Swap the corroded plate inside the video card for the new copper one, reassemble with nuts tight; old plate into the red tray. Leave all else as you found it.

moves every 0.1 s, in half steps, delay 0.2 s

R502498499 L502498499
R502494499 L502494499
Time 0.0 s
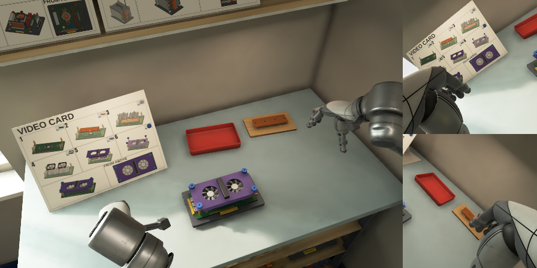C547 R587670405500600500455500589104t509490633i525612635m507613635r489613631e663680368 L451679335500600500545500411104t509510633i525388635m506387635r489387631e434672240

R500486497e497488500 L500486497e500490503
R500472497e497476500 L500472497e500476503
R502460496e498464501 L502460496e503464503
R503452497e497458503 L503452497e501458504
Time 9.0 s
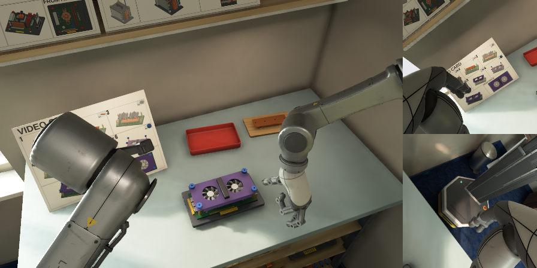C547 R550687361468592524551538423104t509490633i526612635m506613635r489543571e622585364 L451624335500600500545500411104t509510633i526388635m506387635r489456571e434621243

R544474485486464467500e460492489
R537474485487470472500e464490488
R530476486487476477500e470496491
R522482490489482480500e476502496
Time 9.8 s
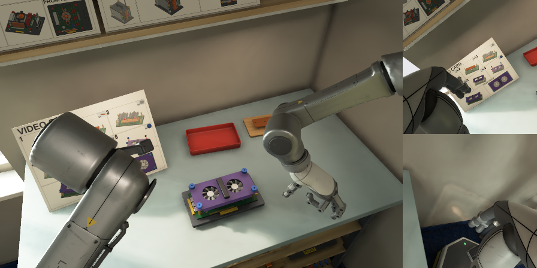C547 R566678355499600500587501451104t509490633i526612635m506613635r489543571e611581360 L451624335500600500545500411104t509510633i526388635m506387635r489456571e434621243

hold
hold
hold
hold
R504500499
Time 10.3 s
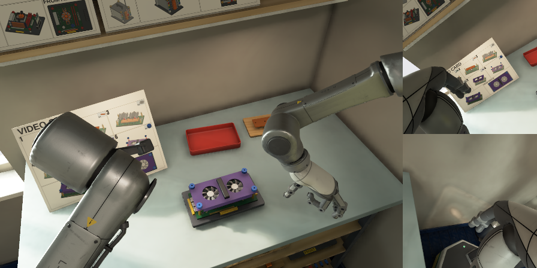C547 R566678355500600500588500452104t509490633i526612635m506613635r489543571e611581359 L451624335500600500545500411104t509510633i526388635m506387635r489456571e434621243

hold
R503500500
R503500500
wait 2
L504498499
L512508506498510501500
L529528517491526502500e503504516
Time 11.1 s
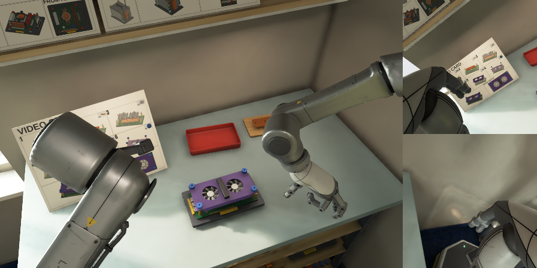C547 R566678355500600500588500452104t509490633i526612635m506613635r489543571e611581360 L451624335500600500545500411104t509510633i526388635m506387635r489456571e434621243

L549552532486544501500e506500526
L568574543486560501500e507504531
L583592546484574500500e509504536
L596606543487584497500e510502538
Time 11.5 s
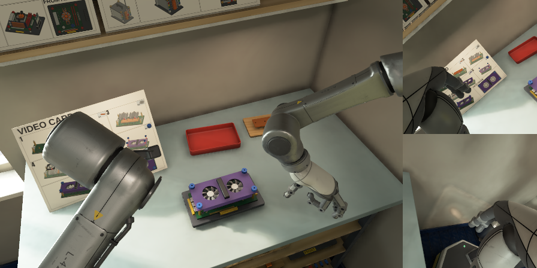C547 R566678355500600500588500452104t509490633i526612635m506613635r489543571e611581360 L457630339499600494528494404104t509510633i526388635m506387635r489456571e435621245

L603612538494588492500e511506540
L602612531500586490500e513510541
L597608522506578488500e515508544
L588600516510568487500e516504541
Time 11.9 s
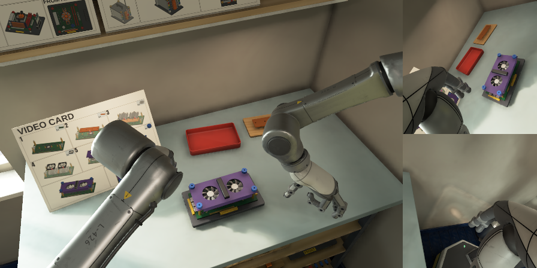C547 R566678355500600500588500452104t509490633i526612635m506613635r489543571e611581360 L476653348493599486467484407104t509510633i526388635m506387635r489456571e437621254

L571586512511556486500e514500533
L555570507513542487500e511502527
L542552504511530491500e509502521
L525532503509518495500e508504519
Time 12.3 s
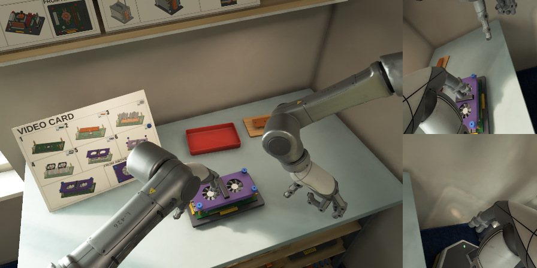C547 R566679355500600500588500452104t509490633i526612635m506613635r489543571e611581359 L495675353496600493424493436104t509510633i526388635m506387635r489456571e440621262

L513514500505508496500e503504507
Le502506506
hold
hold
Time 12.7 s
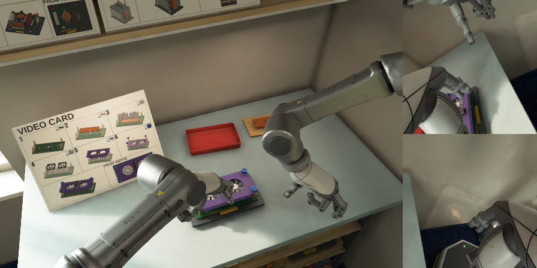C547 R566679355500600500588500452104t509490633i526612635m506613635r489543571e611581360 L501684354500600500414500448104t509510633i526388635m506387635r489456571e441621265

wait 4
L502498499
hold
hold
B501501499
B506504496
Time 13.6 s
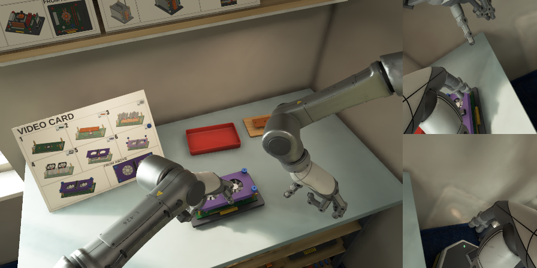C547 R566678355500600500588500452104t509490633i526612635m506613635r489543571e611581360 L501684354501600500414500448104t509510633i526388635m506387635r489456571e441622265

B516509491
B526515484
B534520479
B540524476
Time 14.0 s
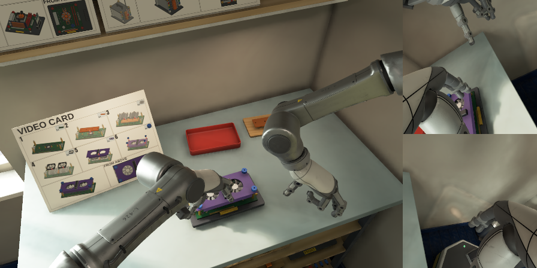C547 R566678357500600500587500450104t509490633i526612635m506613635r489543571e609581361 L500683357500600500414500449104t509510633i526388635m506387635r489456571e438622269

B543525474
R503496495 L503496495501500502500 B544525473
B541524475
L506496498 B535521478
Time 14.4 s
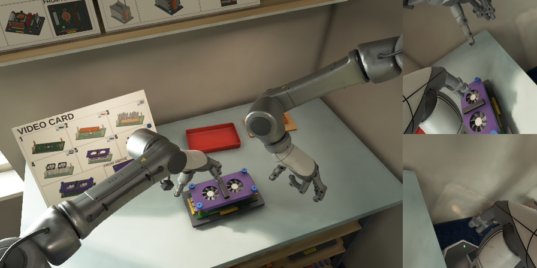C547 R557679370500600500583500444104t509490633i526612635m506613635r489543571e602581371 L492684375501600500410500456104t509510633i526388635m506387635r489456571e425622291

B527516483
B517510489
B507504495
hold
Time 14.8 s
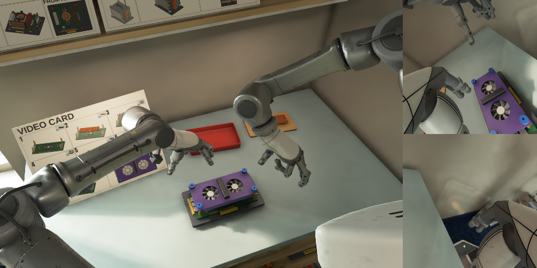C547 R552679381500600500579500439104t509490633i526612635m506613635r489543571e597580379 L487684390500600500408500461104t509510633i526388635m506387635r489456571e415621311

hold
hold
hold
R495506504t501504501i500498501m500498500 L498506501500508500500t501496501i500502501m500502500
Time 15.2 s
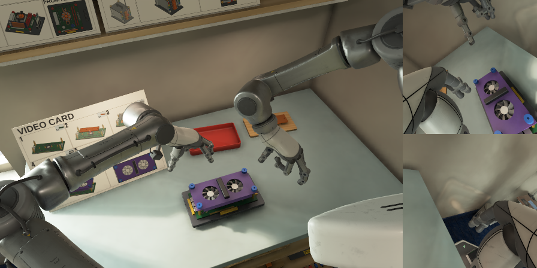C547 R552678383500600500579500438104t509490633i526612635m506613635r489543571e597580380 L487683392500600500407500463104t509510633i526388635m506387635r489456571e414621314

R493512501t501507501i500494501m500495500 L502508499500516500500t501493501i500506501m500505500
R490516500t502509500i500491500m500492500 L503512497500524500500t501491500i500509500m500508500
R490520503t502510500i500492499m500490500 L503516497500528500500t502490500i500508499m500510500
R487526506t502510500m500489500 L500520497500532500500t502490500i500505498m500511500
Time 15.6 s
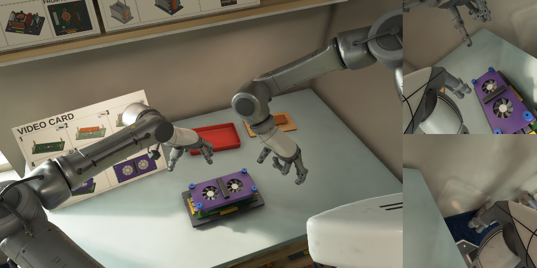C547 R551680384500600500579500438100t509494634i526609636m506611635r489543571e595582381 L487685393500600500405500468099t509506634i526391636m506390635r489456571e414623315

R482530507t502510500i500495499m500489500 L500522500500536500500t502490500i500505499m500511500
R481530508t502511500i500493500m500489500 L502522499500536500500t502490500i500507500m500511500
R482530507t502511500i500490500m500489500 L502522499498536501500t502489500i500510500m500511500
R481530505t502510500i500490500m500489500 L500522497498536501500t502490500i500510500m500511500e529518533
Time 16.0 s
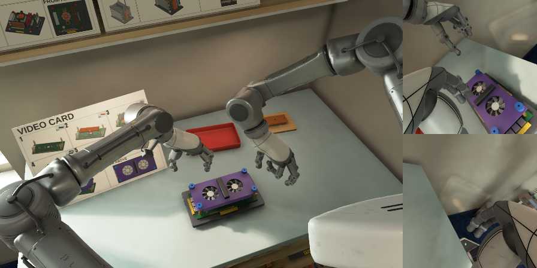C547 R547686385500600500579499438076t511507634i526600635m506597635r489543571e591586382 L487689393500600500400501493075t511493634i526401635m506403635r489456571e417629319

R481530505t502509500i500489500m500489500 L502522499501538502500t502490500i500511500m500511500e531518532
R482528507t501509500i500489500m500489500 L502522499501538502500t501491500i500511500m500511500e532516533
R484530505t501507500i500489500m500495500 L502524499498536501500t501493500i500511500m500505500e534518532
R484530505t500502500i500495500m500495500 L502522499498536501500t500498500i500505500m500505500
